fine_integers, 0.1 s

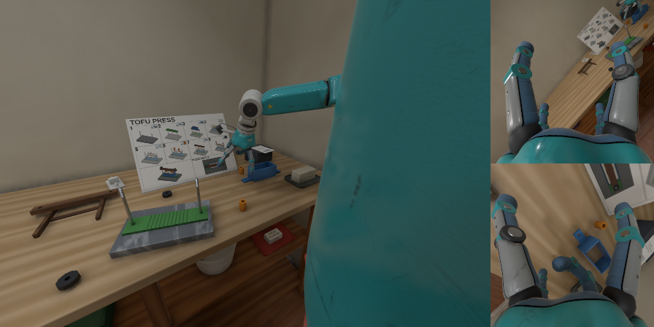R 429 -567 134, 34 -21 -92, -37 -93 7, 57, tips 0 -88 114, 77 0 121, 0 -17 79, -77 0 121. L 343 318 390, 59 -80 -7, -80 -59 5, 126, tips 0 73 123, 73 0 123, 0 -73 123, -73 0 123. Base. Head -60 23. Camera 122 -80 361, 46 -80 -40, -87 -50 0
42851,-56710,13409,28916,-5392,5740,5721,0,-8786,11427,7676,0,12109,0,-1725,7931,-7693,0,12109,34309,31791,38954,17349,-8237,15753,12610,0,7271,12312,7280,0,12308,0,-7281,12308,-7280,0,12308,0,0,0,-10467,4068

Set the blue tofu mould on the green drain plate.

42415,-58427,13199,28194,-8869,6768,5710,0,-8813,11433,7646,0,12129,0,-1714,7990,-7732,0,12146,34328,31807,38926,17351,-8226,15754,12610,0,7274,12311,7282,0,12307,0,-7282,12307,-7282,0,12307,9,0,3,-10437,4080
